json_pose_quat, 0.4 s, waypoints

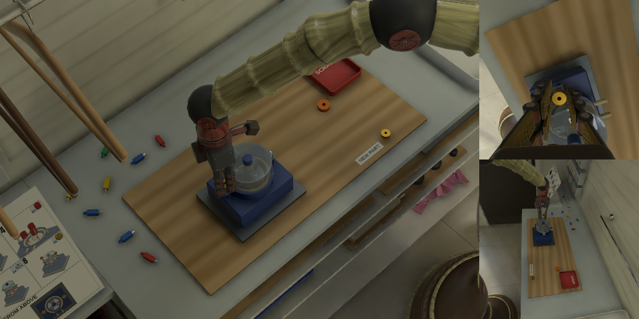R 628 431 147, 0 -1 -100, 89 -46 0, 21. Camera -20 1000 1563, 39 -38 -84, -76 -64 -7
{"arm": {"position": [0.628, 0.431, 0.147], "rotation": [0.001, 0.855, 0.518, -0.003], "gripper": 0.021}}

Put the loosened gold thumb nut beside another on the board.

{"arm": {"position": [0.626, 0.426, 0.191], "gripper": 0.012}}
